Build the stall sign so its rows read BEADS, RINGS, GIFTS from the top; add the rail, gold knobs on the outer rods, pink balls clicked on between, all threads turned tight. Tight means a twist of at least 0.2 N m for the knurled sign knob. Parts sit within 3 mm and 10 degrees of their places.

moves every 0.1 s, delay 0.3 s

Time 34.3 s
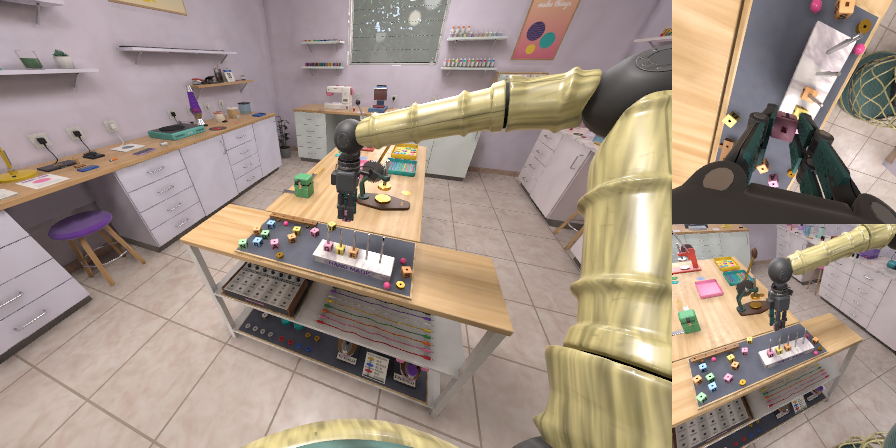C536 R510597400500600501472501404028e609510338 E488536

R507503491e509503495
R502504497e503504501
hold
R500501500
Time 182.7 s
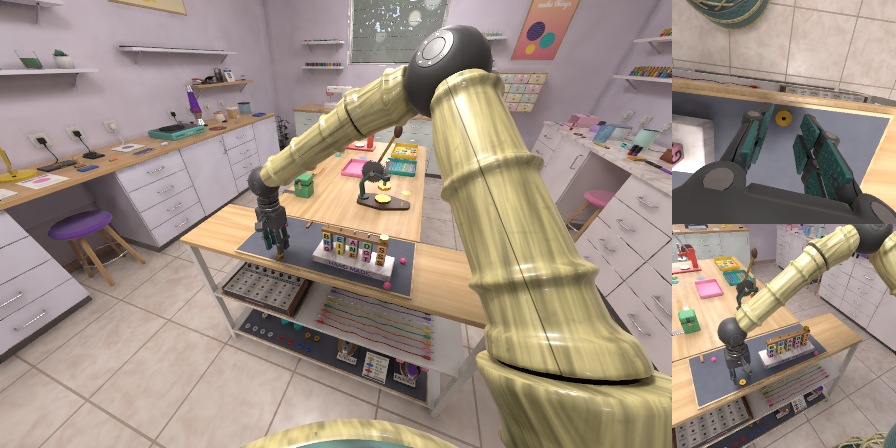C536 R449627395500600500413500549038e540505350 E488536

R500509500
R500519500e497510507
R500522500
R500518500
R500512499
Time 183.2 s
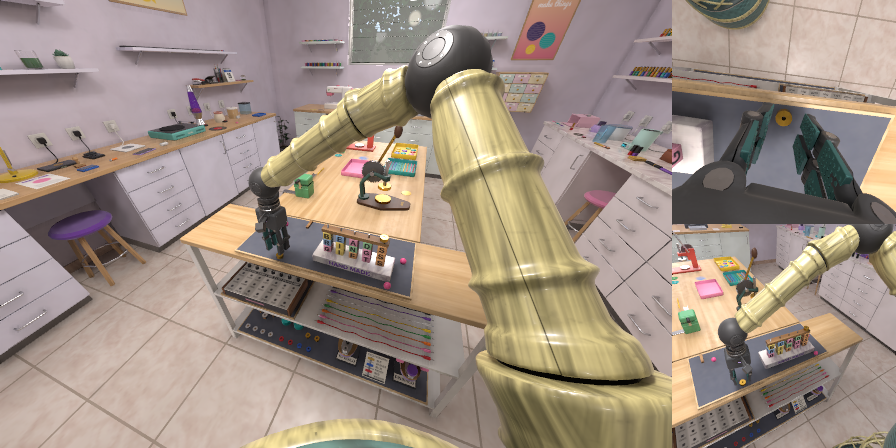C536 R450628395500600500413500549038e540505350 E488536

R500507500
hold
hold
R500499500500500500462
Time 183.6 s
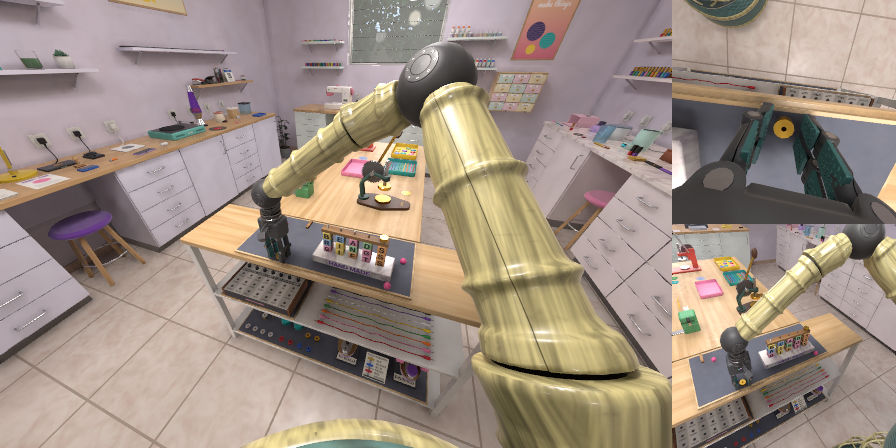C536 R450636395500600500413500549038e538509353 E488536

hold
hold
hold
hold
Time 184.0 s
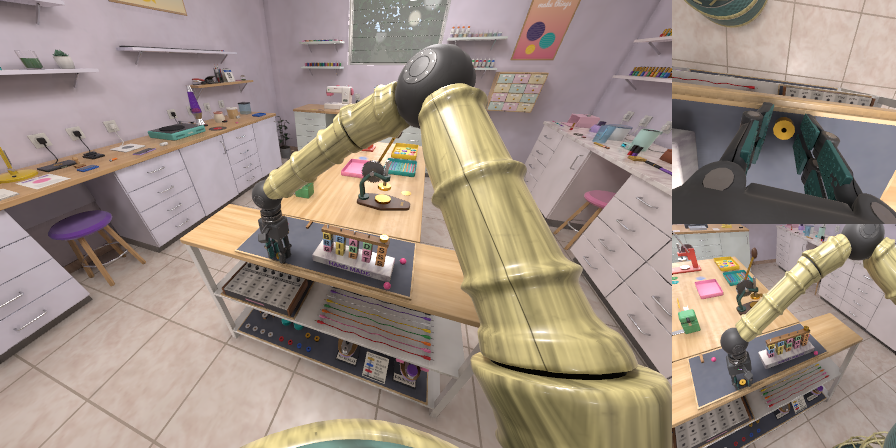C536 R450637395500600500413500549038e538510353 E488536

hold
R501493499500491500500
R503485499500480500500e517501503
R507478500500470500500e526503504
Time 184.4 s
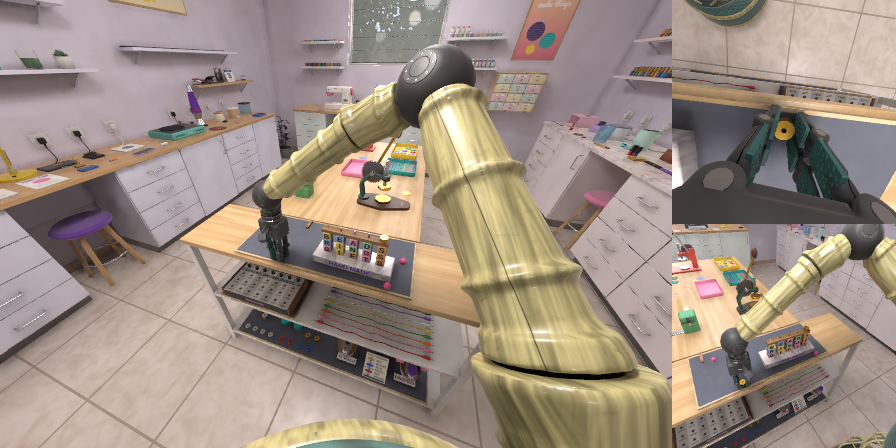C536 R450637395500600500413500549021e538510353 E488536

R511476500499462500500e532504504
R514475499499457500500e535504504
R517475499500455500500e536505503
R518476499500455500500e535506502
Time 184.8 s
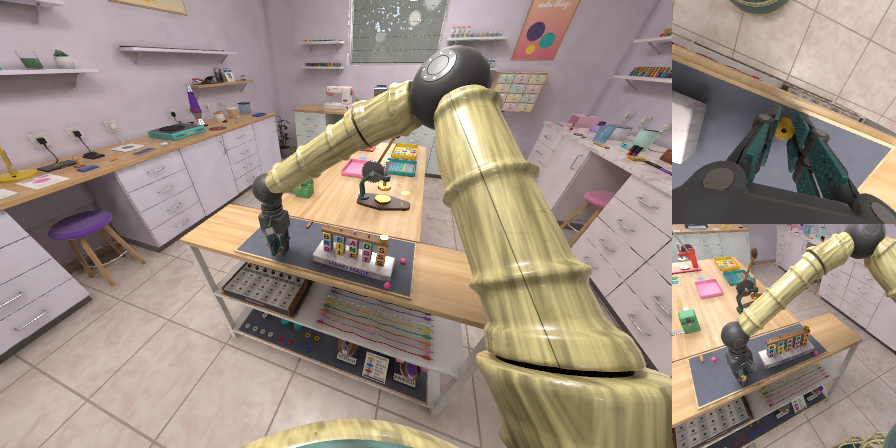C536 R452630395500600500401500517021e544510354 E488536

R519478499499456500500e534508502
R520479499499455500500e533508502
R520480500500455500500e532509501
R520480499500454500500e531510501
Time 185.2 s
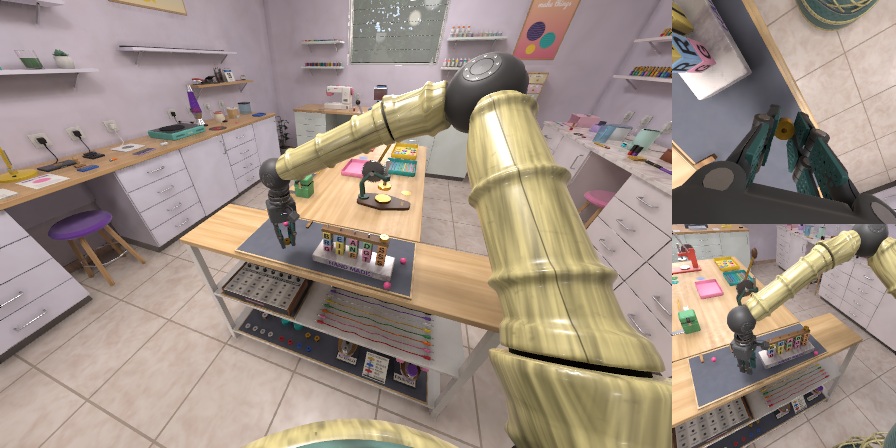C536 R459619395500600500412500452021e559512355 E488536

R520482499500455500500e530510500
R521482500500455500500e529509499
R521483499500455500500e528511499
R520484499500455500500e526511498
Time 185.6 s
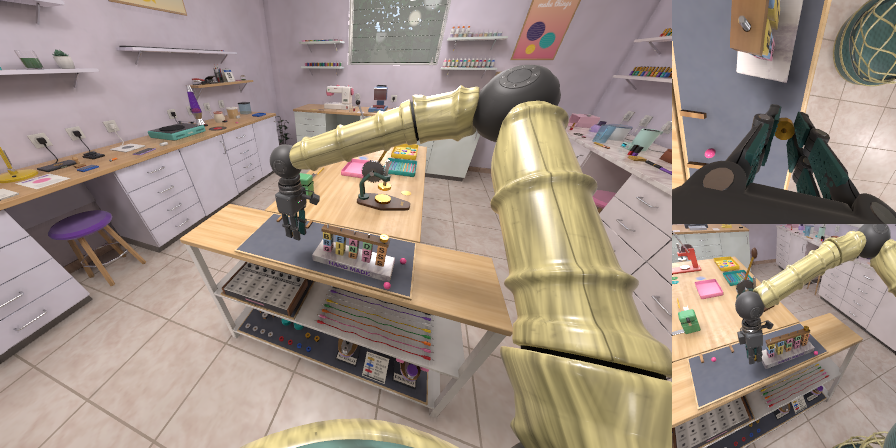C536 R468611394500600500462500407021e574516355 E488536

R520485499500455500500e524510498
R520485499500454499500e524511498
R520486499500455499500e523511498
R519488499499455500500e522512497
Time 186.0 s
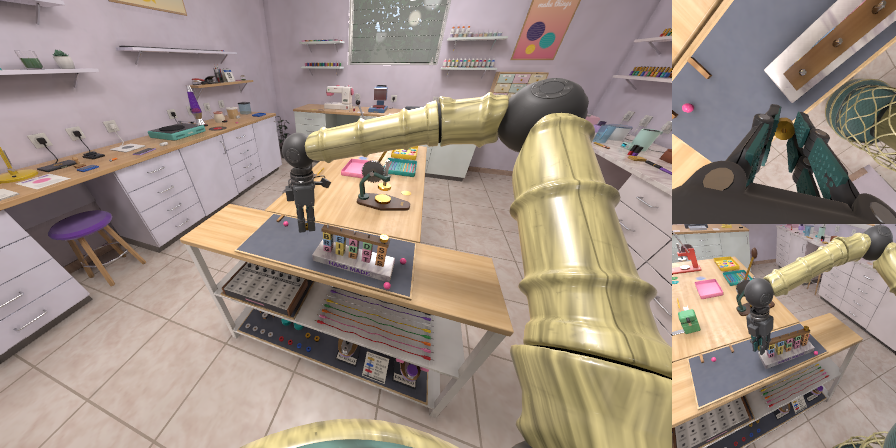C536 R477603394499600500528501404021e586520354 E488536

R518489499499455500500e521511497
R518492499500455500500e519511497
R517494499500456500500e518512498
R514496499500457500500e515513499
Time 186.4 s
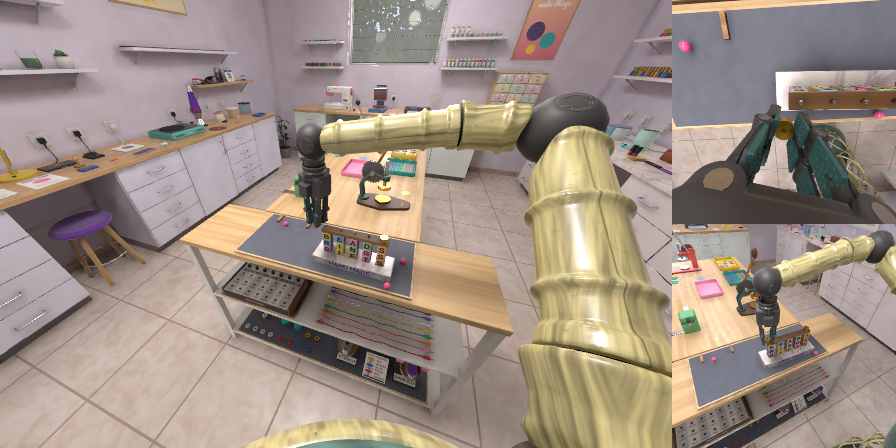C536 R486598394500600500582500443021e597525353 E488536

R511499500500461500500e511512500
R507503500500469500500e507511501
R503504500500479500500
R500505499500489500500
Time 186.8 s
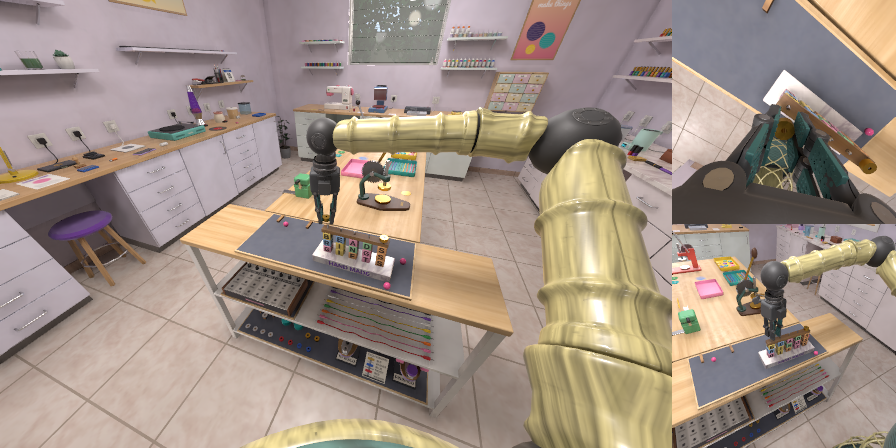C536 R493596393500600500600500505021e605531352 E488536

R499505499
R500504500
R500503500
hold
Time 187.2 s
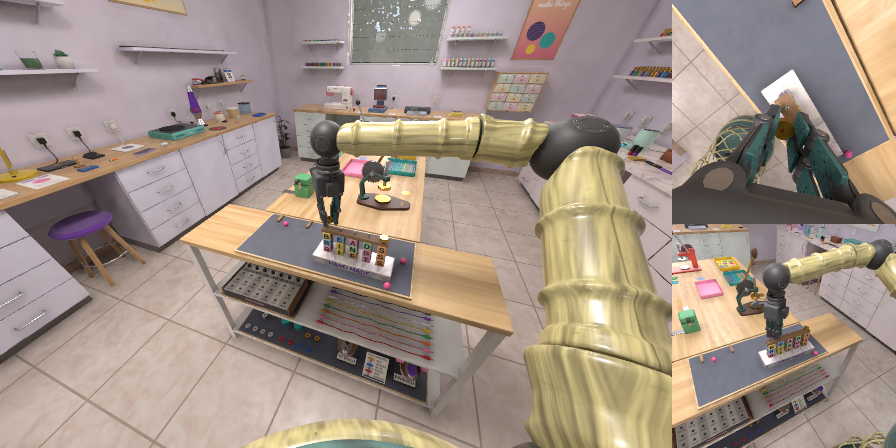C536 R494598393500600500595500531021e607534352 E488536

hold
hold
R498502505
R496505511
R496506510
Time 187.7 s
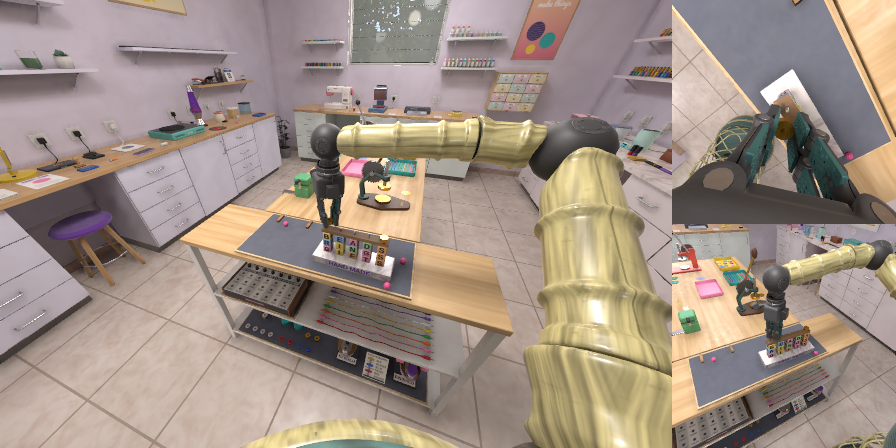C536 R494599393500600500595500531021e607534353 E488536

R498505505
R500504501
R500504500
R500505500
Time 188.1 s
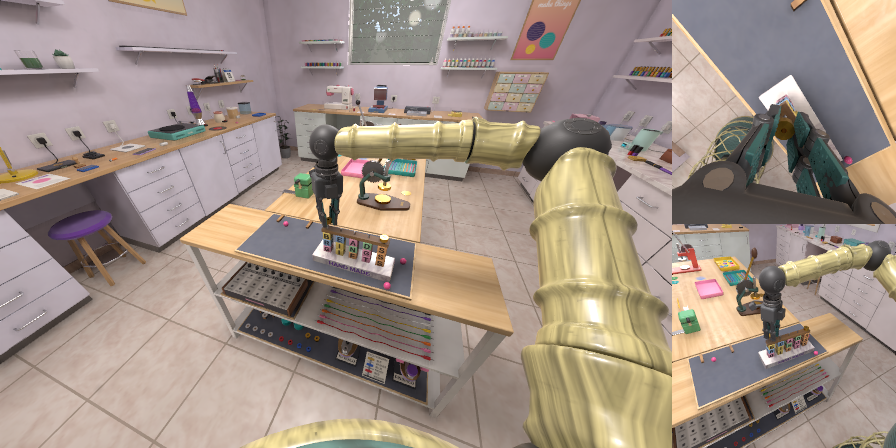C536 R493601397500600500595500531021e605535354 E488536

R500506500e500505502
R500506499e500506502
R500506500
hold
